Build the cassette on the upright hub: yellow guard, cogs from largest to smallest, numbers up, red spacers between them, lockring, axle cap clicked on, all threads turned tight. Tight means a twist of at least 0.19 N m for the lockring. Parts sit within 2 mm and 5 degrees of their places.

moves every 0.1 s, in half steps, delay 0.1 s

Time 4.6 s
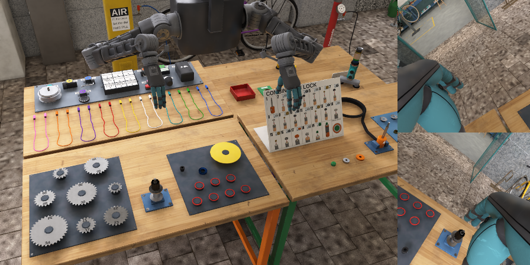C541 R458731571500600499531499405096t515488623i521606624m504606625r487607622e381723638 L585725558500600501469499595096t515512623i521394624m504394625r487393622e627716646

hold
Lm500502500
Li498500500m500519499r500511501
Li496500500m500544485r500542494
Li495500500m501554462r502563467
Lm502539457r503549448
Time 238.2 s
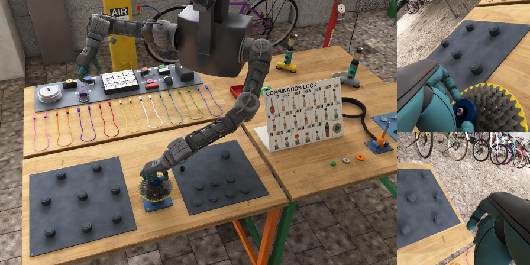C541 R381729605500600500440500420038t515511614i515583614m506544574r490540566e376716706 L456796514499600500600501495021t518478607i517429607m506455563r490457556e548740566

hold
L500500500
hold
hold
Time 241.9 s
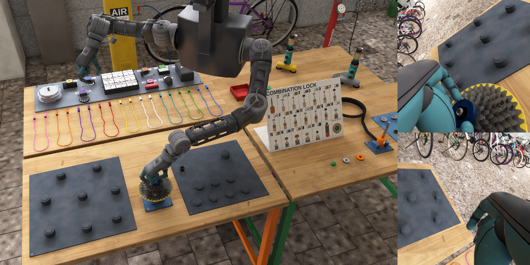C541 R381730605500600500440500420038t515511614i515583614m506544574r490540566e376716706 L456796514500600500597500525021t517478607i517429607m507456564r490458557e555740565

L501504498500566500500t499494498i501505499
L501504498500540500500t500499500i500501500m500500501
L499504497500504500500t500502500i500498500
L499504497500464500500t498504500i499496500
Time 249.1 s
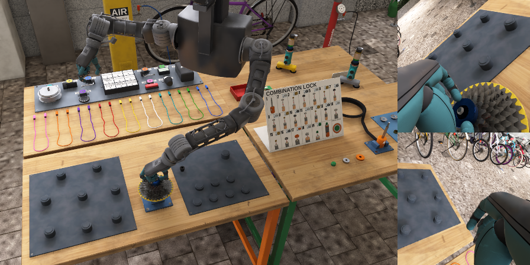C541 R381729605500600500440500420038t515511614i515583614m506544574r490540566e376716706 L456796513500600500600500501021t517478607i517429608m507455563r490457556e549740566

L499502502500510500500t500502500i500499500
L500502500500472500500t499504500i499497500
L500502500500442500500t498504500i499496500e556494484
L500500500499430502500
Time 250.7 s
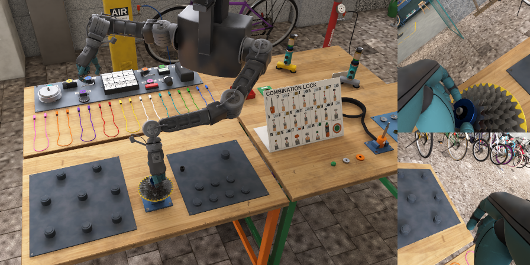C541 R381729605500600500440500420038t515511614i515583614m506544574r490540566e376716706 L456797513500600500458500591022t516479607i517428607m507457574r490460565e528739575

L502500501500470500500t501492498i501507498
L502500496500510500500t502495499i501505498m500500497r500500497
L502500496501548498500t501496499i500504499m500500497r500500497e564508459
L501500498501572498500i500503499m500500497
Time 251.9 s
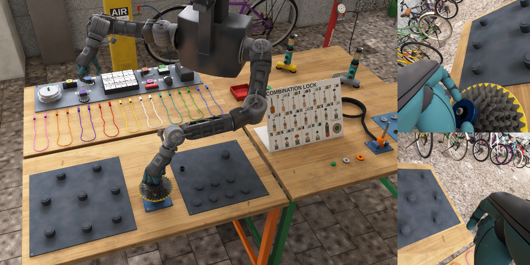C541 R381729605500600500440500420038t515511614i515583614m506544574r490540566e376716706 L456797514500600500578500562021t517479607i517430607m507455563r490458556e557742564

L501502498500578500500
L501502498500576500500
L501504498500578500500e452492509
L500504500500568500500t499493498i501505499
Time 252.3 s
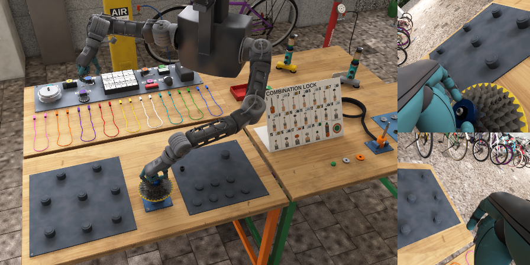C541 R381730605500600500440500420038t515511614i515583614m506544574r490540566e376716706 L456797514500600500599500512021t517478607i517430607m507455562r490457556e552742566

L500504500500540500500t500499500i500501500
L501504498500504500500t500502500i500498500
L501502498500464500500t498504500i499496500
L501502498499438502500
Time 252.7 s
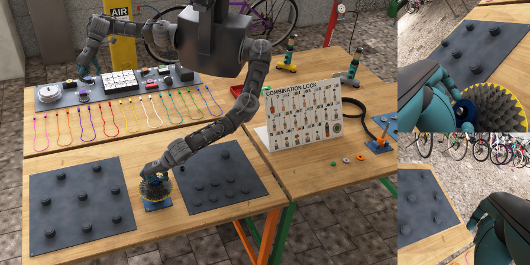C541 R381729605500600500440500420038t515511614i515583614m506544574r490540566e376717706 L456797513500600500600500506024t517481607i517428607m507455562r490457556e550741566

L500500500499426502500t500502500i500497500m500500501
L499498502501422503500m500501505r500502505e533510497
L497498501501422503500i500499500m500501506r500501505
L500500500502418501500t500500499m500500506r500501505
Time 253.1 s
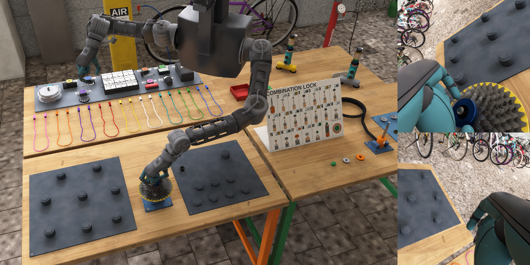C541 R381729605500600500440500420038t515511614i515583614m506544574r490540566e376716706 L456797514500600500583500556027t517482607i517425607m507456567r490458559e558743565

L501500498500414500500m500500506r500501505
L499498497500408500500m500501505r500501505
L498500499500402500500
L500500500500398500500
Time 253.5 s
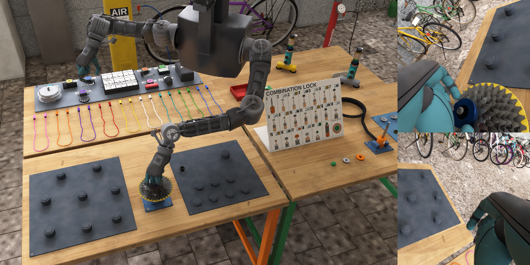C541 R381729605500600500440500420038t515511614i515583614m506544574r490540566e376716706 L456797513500600500532500595027t517482606i516425607m507457573r490459565e550743566

L500502500500398500500t500499500i500502500m500500501e406492532
L501502503500404500500t501490500i501509500e400478535
L501502503500412500500t500497500i500503500m499500500e395462540
L502500501500426500500t500495499i500503499m500500497r500500498
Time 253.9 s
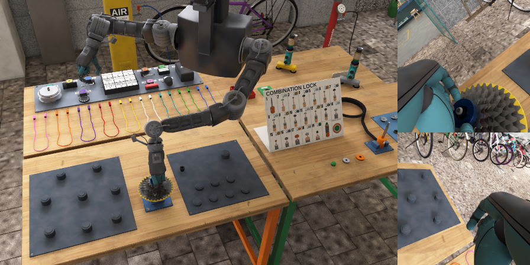C541 R381729605500600500440500420038t515511614i515583614m506544574r490540566e376716706 L456797513500600500465500594022t516479607i517429608m506457574r490459566e531739573

L503498499501454498500t501493498i501506497r500500497
L503500499501488498500m500500497e480488512
L502500496500530500500t502491498i501507498m500500497r500500497
L502500496500560500500t501495499i500504500m500500497r500500497
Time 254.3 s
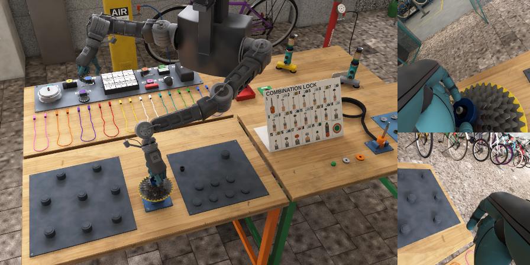C541 R381729605500600500440500420038t515511614i515583614m506544574r490540566e376716706 L456797513500600500454500589021t516479607i517429606m506456570r490459562e526737576

L501500498500580500500t502492498i501505499m500500497
L499500497500592500500t501491497i501506498m500500497r500500497
L499500497500600500500t501490497i501507498m500500497
L498500499500604500500t500489497i501508498m500500497r500499497
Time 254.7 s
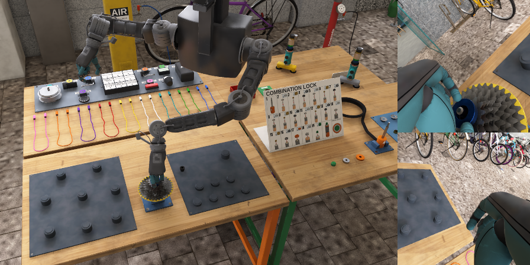C541 R382730605500600500440500420038t515511614i515583614m506544574r490540566e376716706 L456797513500600500514500599021t517479607i517430607m506456566r490459558e546739566

L498500499498602499500e571500481
L498500499500596500500m500499498
L498500499500590500500t501489496r499499499
L500502500499584502500
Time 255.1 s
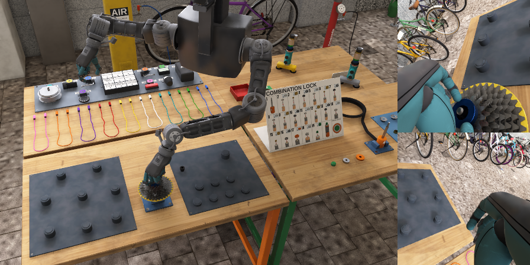C541 R381730605500600500440500420038t515511614i515583614m506544574r490540566e376716706 L456797513501600500573499568021t517479607i517430607m506456563r490458556e557739564

L500502500499580502500
L500502500500578500500
L499502502500576500500
L499502502500576500500e443496513
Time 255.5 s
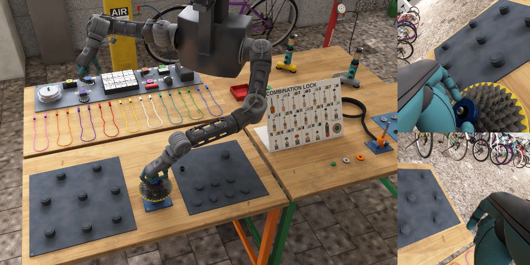C541 R381729605500600500440500420038t515511614i515583614m506544574r490540566e376716706 L456797513500600500598500519021t517479607i517429607m506455563r489457556e554741565

L499502502500554500500
L499502502500526500500
hold
hold
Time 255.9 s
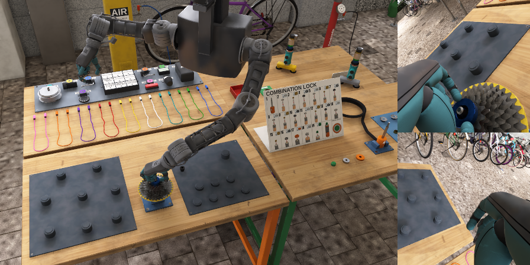C541 R381729604500600500440500420038t515511614i515583614m506544574r490540566e376716706 L456797513499600500600501494021t517479607i517429607m506455563r489457556e547740566

Lt500491497i501507498
L500502500498496499500t500496499i501503499
L500502500498472499500t500501500i500499500
L500502500500444500500t500503500i500497500
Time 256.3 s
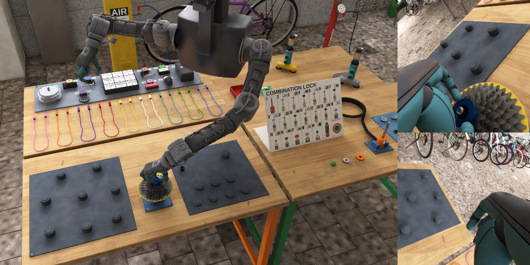C541 R381729605500600500440500420038t515511614i515583614m506544574r490540566e376716706 L456797513500600500600500502022t517479607i517429607m506455563r489457556e550740566

L500502500502430501500t499504500i499496500
L499500502502428501500e537502495
L497498501501426503500t500501500m500500501e519522503
L500498500499420502500i500499500m500501505r500502505
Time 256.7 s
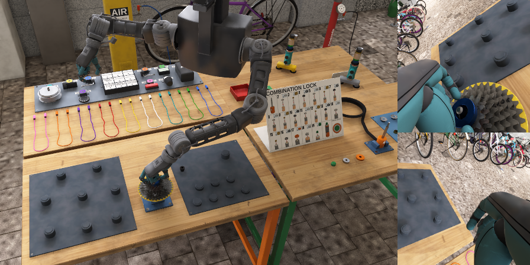C541 R381729605500600500440500420038t515511614i515583614m506544574r490540566e376716706 L456797514500600500586500551027t516483607i516425607m506455563r489457556e557742564

L501500498500416500500m500502507r500501505
L499498497500412500500m500501507r501501505
L498500499500406500500t500499499m500500506r501501505
L500500500499400502500r500501505
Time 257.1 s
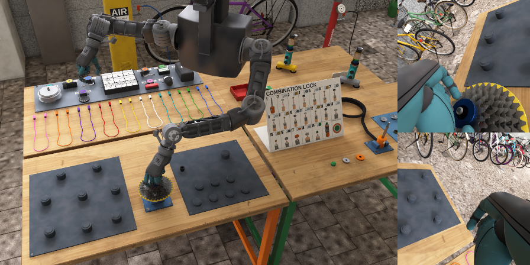C541 R381729605500600500440500420038t515511614i515583614m506544574r490540566e376716706 L456797513500600500540500592026t517482607i516425607m506457572r490459563e552743566

L500500500499398502500
L503500499500400500500t501492500i501508501
L502502501503410499500t500496500i500501500e400468535
L501502503501418498500t500497499i500503499m500500499r500500499e396452543
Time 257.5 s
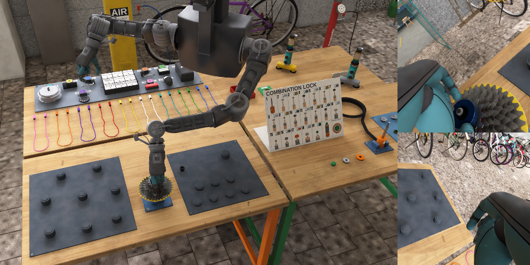C541 R381729605500600500440500420038t515511614i515583614m506544574r490540566e376716706 L456797513499600500472500596021t516479606i517428608m506457574r490460566e534741573

L503498499501438498500t501495498i501505497m500500497r500500497
L501498498500468500500t501492498i501507497
L502500496500506500500i501506498m500500497r500500497
L501500498498544499500t501490498i501508498m500500497r500500497
